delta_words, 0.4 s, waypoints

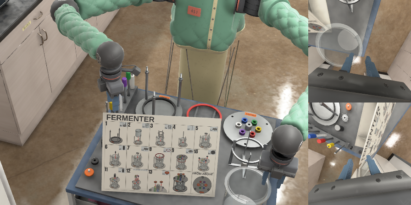R -121 988 1053, 0 100 0, 42 0 -91, 41. L 408 1096 804, 0 100 0, 96 0 -29, 36. Base. Camera 1304, 2 68 73, 100 -2 0

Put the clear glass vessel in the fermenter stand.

R right 0 L right 1 down 48 near 1 tipaway 0 B500500500
